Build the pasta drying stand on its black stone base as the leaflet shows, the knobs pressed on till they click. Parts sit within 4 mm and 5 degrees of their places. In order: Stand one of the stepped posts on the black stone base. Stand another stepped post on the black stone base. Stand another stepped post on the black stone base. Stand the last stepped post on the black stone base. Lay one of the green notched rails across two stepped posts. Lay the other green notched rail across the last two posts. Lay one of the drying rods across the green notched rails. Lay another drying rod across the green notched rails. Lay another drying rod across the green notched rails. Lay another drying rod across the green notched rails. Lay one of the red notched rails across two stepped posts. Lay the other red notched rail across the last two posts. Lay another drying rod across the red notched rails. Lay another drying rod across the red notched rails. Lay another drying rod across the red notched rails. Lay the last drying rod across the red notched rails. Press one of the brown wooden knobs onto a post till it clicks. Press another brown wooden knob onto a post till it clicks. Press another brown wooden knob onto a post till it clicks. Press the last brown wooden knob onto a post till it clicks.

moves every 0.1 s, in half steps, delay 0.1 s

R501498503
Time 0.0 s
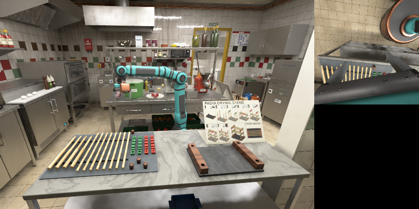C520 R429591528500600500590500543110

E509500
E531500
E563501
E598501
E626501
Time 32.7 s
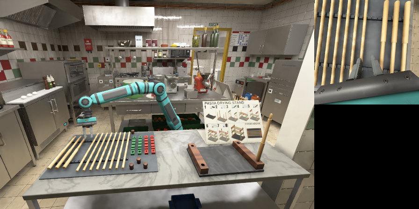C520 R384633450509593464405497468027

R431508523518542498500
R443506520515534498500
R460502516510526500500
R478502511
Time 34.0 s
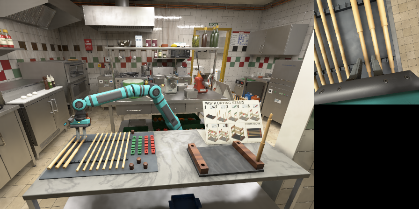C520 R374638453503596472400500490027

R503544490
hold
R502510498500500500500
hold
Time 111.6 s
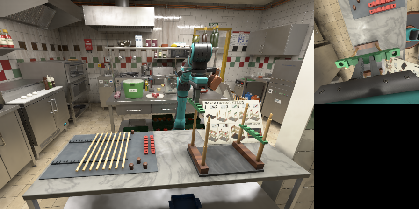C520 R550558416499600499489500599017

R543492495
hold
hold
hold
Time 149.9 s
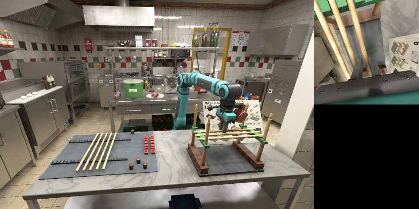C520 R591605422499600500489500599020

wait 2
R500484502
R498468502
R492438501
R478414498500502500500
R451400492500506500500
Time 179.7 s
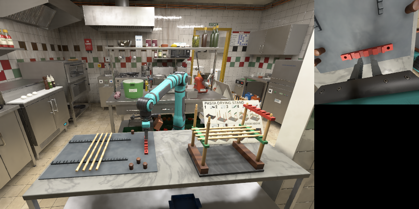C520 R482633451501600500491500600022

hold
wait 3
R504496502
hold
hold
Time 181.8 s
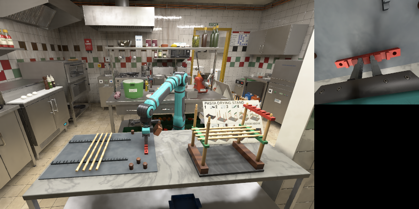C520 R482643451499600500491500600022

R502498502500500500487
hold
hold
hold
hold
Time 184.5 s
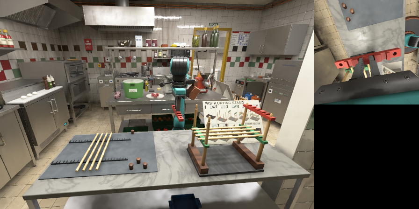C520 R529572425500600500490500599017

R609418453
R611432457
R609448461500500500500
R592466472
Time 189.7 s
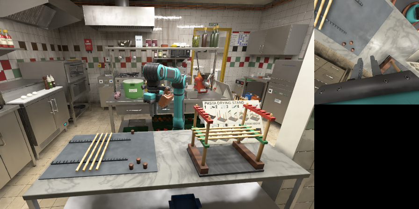C520 R494583429500600500559500581022

R386588525500544500500
R385588524500544503500
R384588525500542503500
R384588525499542501500
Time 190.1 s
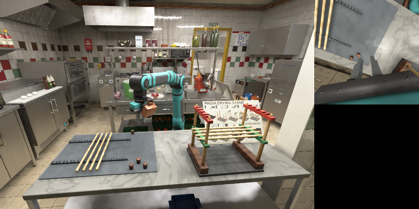C520 R476597432500600500576500564022

R383586525500540500500
R382584524500540500500
R380582521500540500500
R378582521499538502500
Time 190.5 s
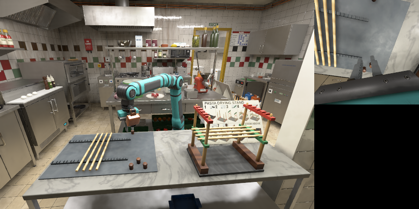C520 R458611435501600500589499546022

R378578523499538502500
R376576521499536502500
R377574521499534502500
R378570521500532500500
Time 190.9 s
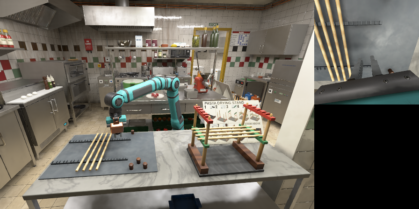C520 R436625438501600500597499525022

R387564520500530500500
R410550517502524500500
R435534511502516502500
R463518507500510502500
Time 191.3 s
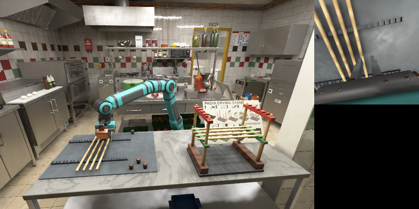C520 R422634441501600500599499512022

hold
hold
hold
hold
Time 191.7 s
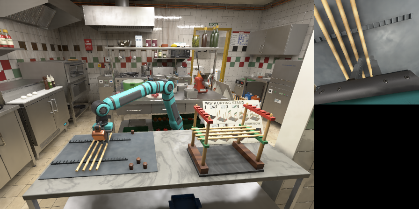C520 R418635441500600500600500509022

R500506502
R502516502
R502536502
R502550502
R500550502
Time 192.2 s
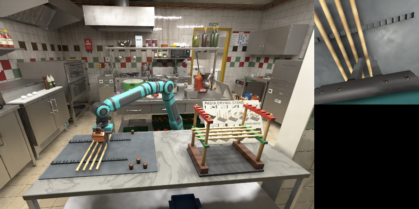C520 R418639441500600500600500509022

R500542502
R500524502
hold
hold
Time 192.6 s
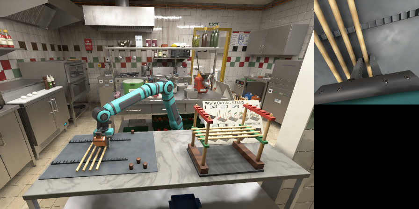C520 R418646441500600500600500509022

hold
R502496502500500502484
hold
hold
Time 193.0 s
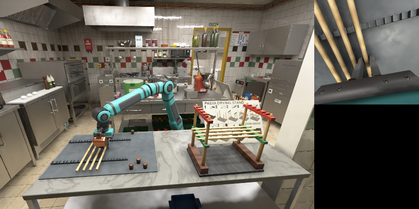C520 R418646441500600500600500509011

R500496502500500500500
hold
hold
hold
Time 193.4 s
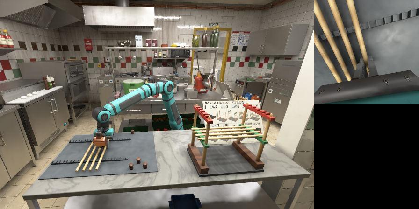C520 R418646441500600500600500509011

hold
R502484504
R502466502
R508438503500496500500
R520416500500492500500
R549400497500482500500
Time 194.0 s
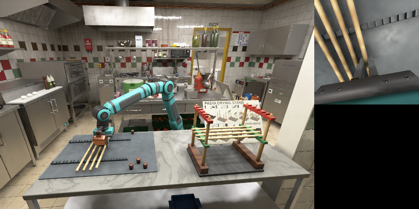C520 R418641441500600500600500510011

R575394490500472500500
R600396487500464500500
R612398486500458500500
R616400487500456500500
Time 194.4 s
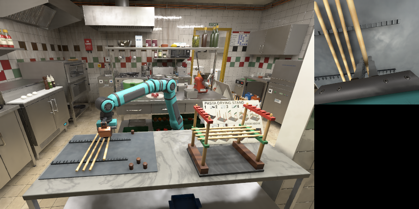C520 R427627439500600500598500521011

R618402485501456498500
R618402484501456498500
R619404485501456498500
R619404485498454499500
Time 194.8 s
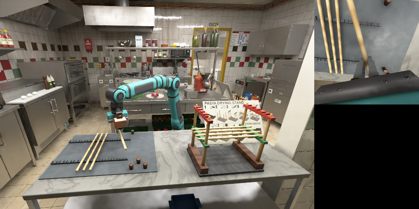C520 R448610436499600501589500546011

R619402484498454499500
R618402483498454499500
R616402484501456498500
R616400483501456498500
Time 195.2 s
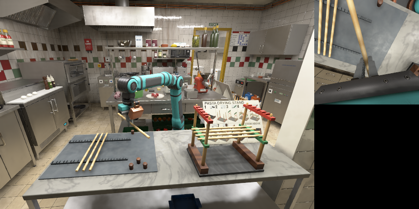C520 R464597434499600500576500565011

R616400483500456500500
R614396481499454499500
R611396481499456498500
R614398479499458498500
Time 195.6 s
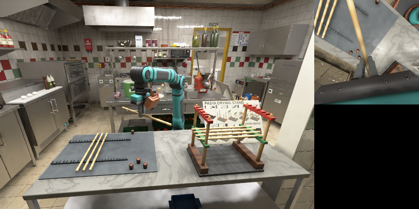C520 R483580430499600500556500583011

R615406476500460500500
R625418474500462500500
R631432471500466500500
R639448469502470499500
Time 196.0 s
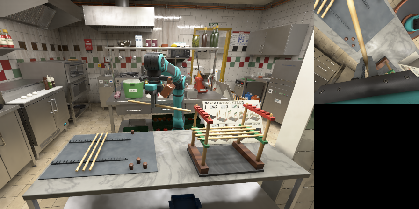C520 R499568427499600500539500592011

R642462468499474498500
R646474469499476498500
R647482470499476498500
R649488470500476498500
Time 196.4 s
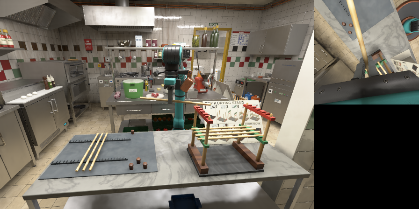C520 R520561421499600500525500597011

R651492471500478498500
R651496470500478498500
R649496471500480500500
R650498471500480500500
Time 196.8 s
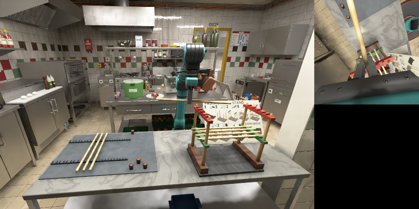C520 R546560416499600500511500599011

R650502471500480500500
R650506471500478498500
R649508473500478498500
R642512474500480498500
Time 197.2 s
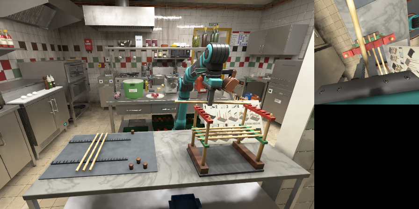C520 R569560411499600500500500600011

R632516476500482498500
R603520483500486498500
R573520489
R539514495
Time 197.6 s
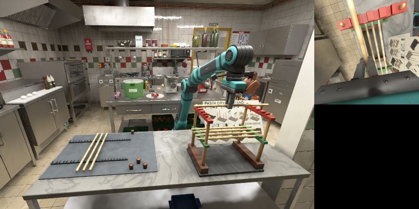C520 R589563407499600501490499600011

R518506500498498500500
hold
hold
hold
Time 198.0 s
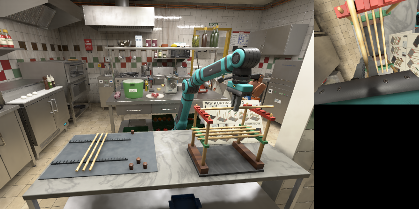C520 R592565406500600500489500599011

R500510502
R500522502
R500532502
R500534502
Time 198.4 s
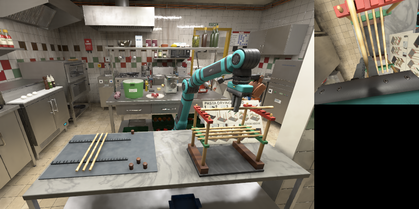C520 R592567406499600500489500599011

R500530502
R500526502
hold
R502508504
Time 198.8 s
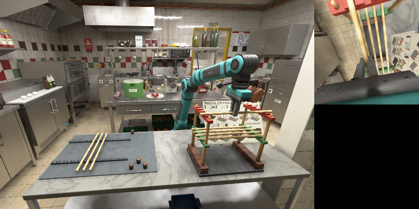C520 R592571406499600500489500599011

hold
hold
hold
R500500502500500500510
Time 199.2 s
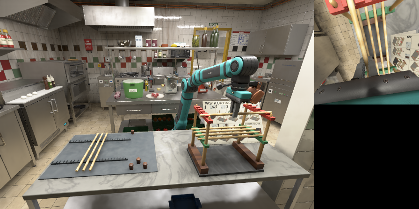C520 R592572406500600500489500599011

R500500502500500500509
hold
hold
hold
hold
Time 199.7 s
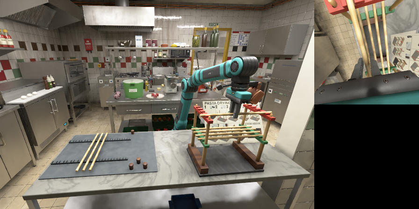C520 R592573406500600500489500599020

R500484502
R498468504
R483446506500502500500
R461434510500504500500
R424442516500510500500
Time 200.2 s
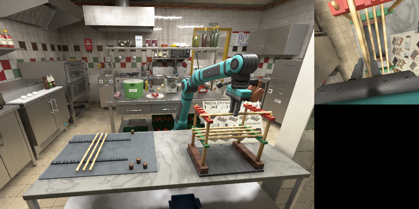C520 R591568406500600500489500599020

R389460523500512500503
R365478528500516500500
R353488529500518500500
R352494530500518500500
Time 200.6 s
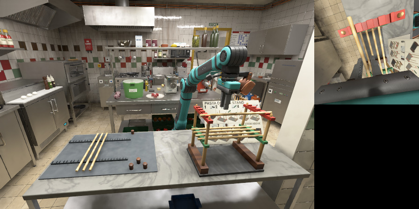C520 R575562409500600500496500600023

R351500530500518502500
R352504530500520502500
R351508531500520502500
R351512531500522502500
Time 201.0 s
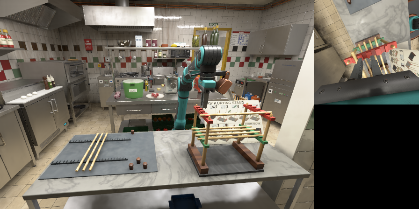C520 R554562412500600500505500600023

R352514529500522500500
R354518529500524502500
R355520530500524502500
R355526530500526502500
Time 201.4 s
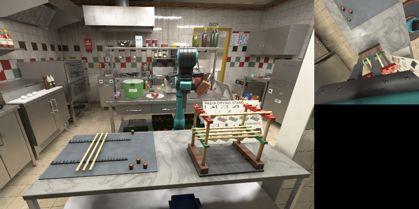C520 R531564417501600500516500599023

R355532531500526502500
R357538530500528500500
R359544530500530500500
R362550529500532500500
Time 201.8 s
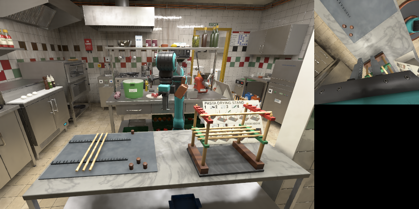C520 R506570421501600500532499595023

R364558530499536503500
R368564530499538503500
R370570530499540503500
R375578528501540502500
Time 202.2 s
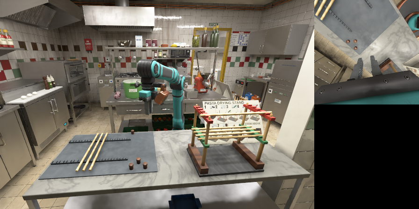C520 R485580425501600500549500587023

R378584527501542502500
R383590527501544502500
R388592528500544500500
R389596527498546501500
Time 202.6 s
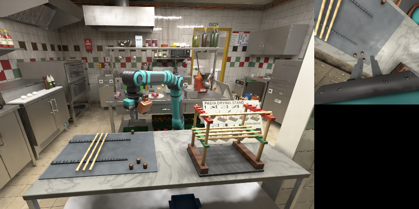C520 R466593429500600501568499574023

R389598527499546501500
R389598527500546503500
R389596527500546503500
R387594526500546500500
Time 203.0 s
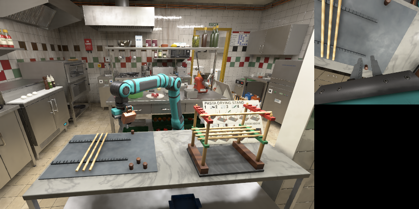C520 R451606432500600500582500557023

R383590527500546500500
R379584527500544500500
R378580526499544502500
R381574527499542502500
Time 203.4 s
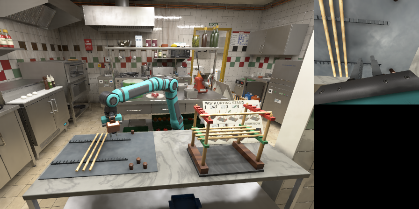C520 R433621436501600500594499535023

R387566525499538502500
R410552523500530502500
R434536516500522502500
R462518510
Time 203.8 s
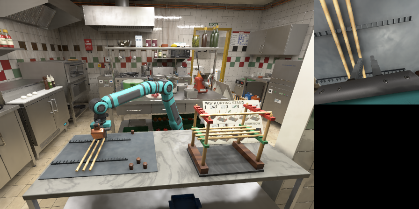C520 R415633439501600500599499515023

hold
R494500503500502500500
hold
hold
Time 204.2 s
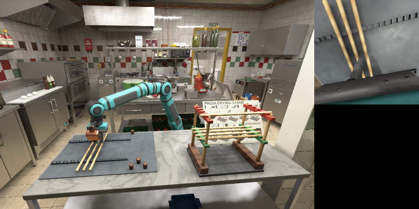C520 R410635440500600500600500510023

hold
R502506502
R502518502
R502536502
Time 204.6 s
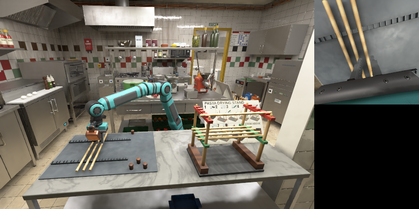C520 R410636441500600500600500509023

R502550502
R502550502
R502542502
R502524502
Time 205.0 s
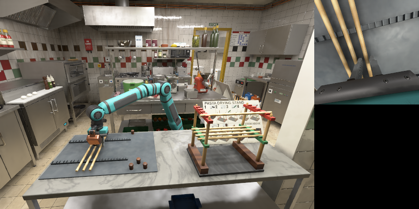C520 R410643440500600500600500509023

R502512502
hold
hold
R500498502500500500483
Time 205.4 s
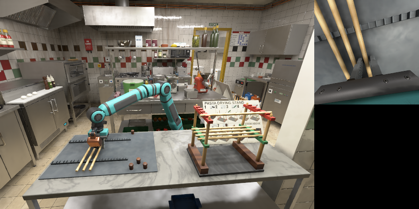C520 R410646440500600500600500509023

hold
hold
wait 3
R502482502
R502464502
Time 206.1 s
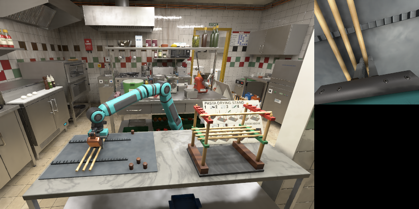C520 R410646440500600500600500509011

R510436501500498502500
R522414500500494502500
R551400497500484500500
R579392494500476500500
